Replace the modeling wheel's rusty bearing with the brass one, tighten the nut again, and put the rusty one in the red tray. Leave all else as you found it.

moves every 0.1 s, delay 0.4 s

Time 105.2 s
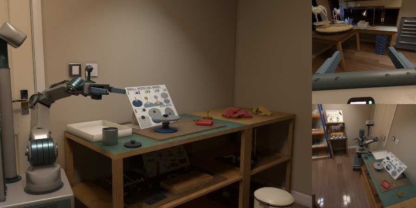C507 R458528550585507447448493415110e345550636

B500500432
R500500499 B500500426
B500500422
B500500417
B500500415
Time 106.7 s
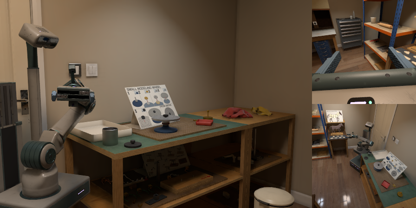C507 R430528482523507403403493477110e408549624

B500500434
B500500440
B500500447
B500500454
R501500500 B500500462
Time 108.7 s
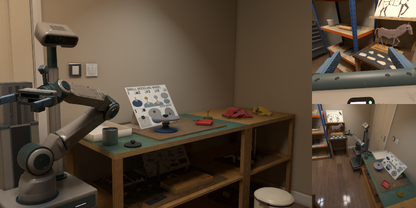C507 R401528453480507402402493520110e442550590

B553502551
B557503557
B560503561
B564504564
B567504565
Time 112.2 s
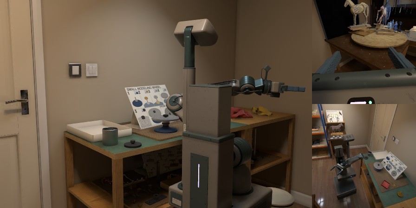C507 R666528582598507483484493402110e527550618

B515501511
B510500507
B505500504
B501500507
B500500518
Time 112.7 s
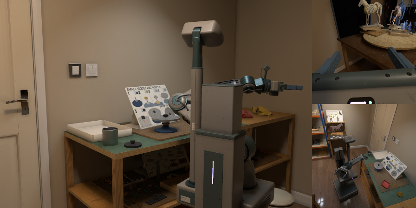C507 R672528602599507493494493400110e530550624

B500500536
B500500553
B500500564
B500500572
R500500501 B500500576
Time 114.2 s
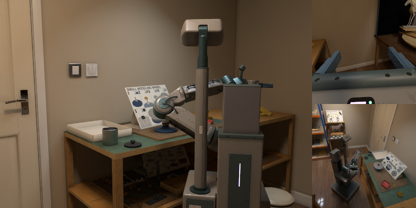C507 R645528638593507537538493408110e508550595

hold
hold
R500499500
R500494500e500494500
R500485500e500485500
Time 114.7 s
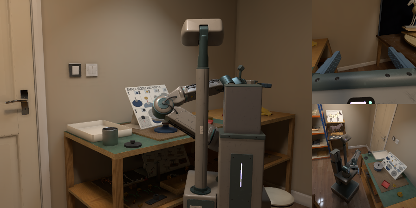C507 R643528639592507540540493409110e508550593

R501477500e500478500
R501473500e501477503
R500474500e501478503
R500476500e500478501
R500478500e500478499
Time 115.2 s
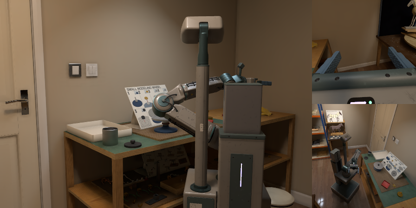C507 R643524639592507540540493409110e508547593

R500480500e500479499
R500480500e500479500
R500483500e499479498
R500489500e499483496
Re499492497
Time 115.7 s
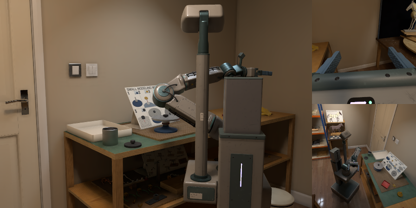C507 R643511639592507539540493409110e508536594

hold
hold
hold
R499500500
R492504505497500502500
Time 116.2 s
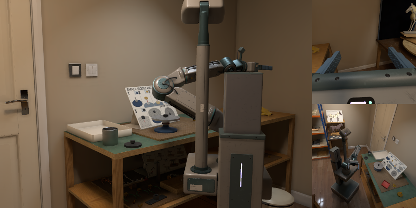C507 R643506639592507540540493409110e507527593

R483509510493499504500
R472515516489499506500
R465519518487499507500
R459522521485498509500
R455523523484497510500
R454523523484496511500
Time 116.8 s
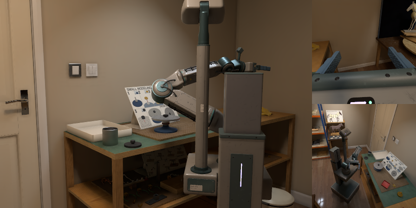C507 R640507641591511540541490409110e506533597

R453524524483496511460e495514496
R454524523484495511460e497507494
R453524524484494511460e497504493
R453523524484494511470e498497491
R453523524484493511500e499492491
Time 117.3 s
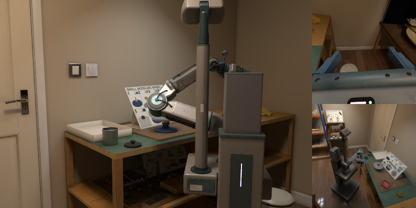C507 R621517650587532538546475415110e501549601

R453523524485492511500e500490492
R452522523486492512500
R451523524486492512500
R452522524486491512500
R452522524487490512500
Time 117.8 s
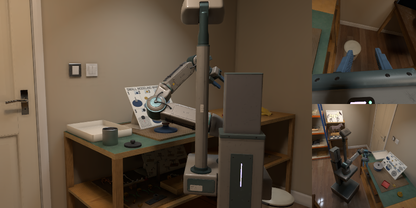C507 R595530663575559531560461430050e500551598

R452522524488490513500
R452522524488490513500
R452522524488490513500
R452521523489489514500e509486513
R451521523490488514500
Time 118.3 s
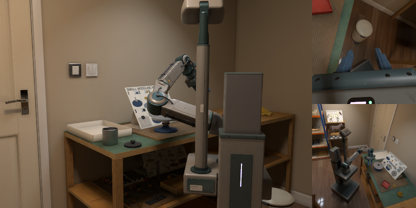C507 R570541675557579524576460450050e501544596

R451521524490488514500
R451521524491489514500
R453521524492489514500
R456520522492489514500e512496523
R460519519493490514500e510502523
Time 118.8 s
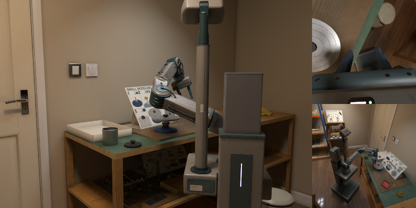C507 R548551686537592515590469469050e505538602

R467518517495491512500e508505520
R475517513497492510500e506501513
R483515509497494509500e507494507
R491508504499496506500e504493503
R497503502e502496500
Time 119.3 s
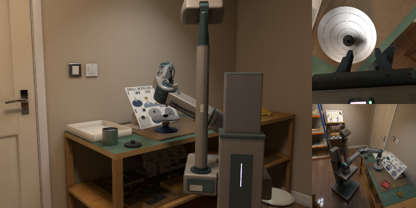C507 R522563698512599503599488493050e511535613

hold
hold
hold
hold
R501507501e500497499
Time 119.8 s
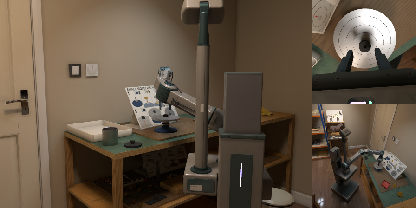C507 R514569701500600500600500502050e513534617

R503514501e500496497
R503519501e498500497
R502519501
R501517500
R500513500
R500507500
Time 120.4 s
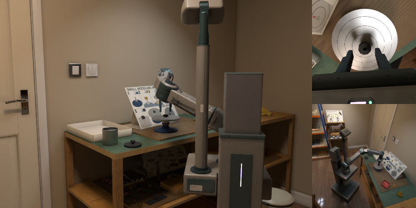C507 R515572702500600500600500502050e513533616

R500503500
hold
hold
R500500500500500500460
R501500500500500500460
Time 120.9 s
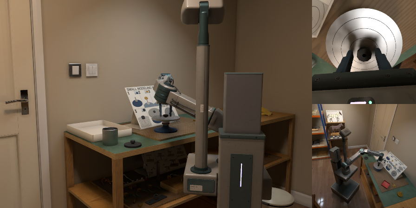C507 R515579702500600500600500502050e512536615

R501500500500500500460
hold
R500500500500497500500
R500500500499478500500
R500499500499457500500
R500499500499444500500
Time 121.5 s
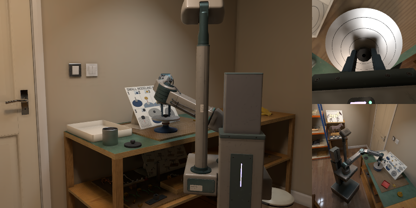C507 R515579702500600500600500502032e512536615

R500499500499442501500
R500499500499443501500
R501499500499443501500
R501499500499443501500
R501499500499443501500
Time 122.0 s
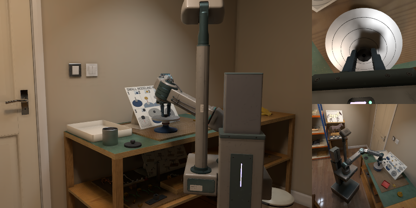C507 R515579702501600500582499558032e513533614

R501499500499443501500
R501500500498443500500
R501500500498443500500
R501500501498444500500
R501500501499444500500
